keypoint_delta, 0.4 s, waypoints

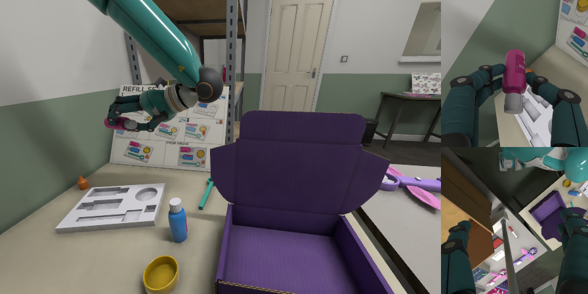R 220 -146 -144, -12 98 15, -69 -19 70, 126, tips 0 -75 146, 12 74 147, -12 74 147. L -243 124 433, -91 38 14, 39 70 60, 27, tips 0 23 145, 12 -20 147, -12 -20 146. Base. Head 46 24. Camera 324, 0 40 92, 100 0 0

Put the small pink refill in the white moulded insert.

R500500500i500500500m500500500 L459547500498506458520543458t500489497i500508498m500508498 B500500500
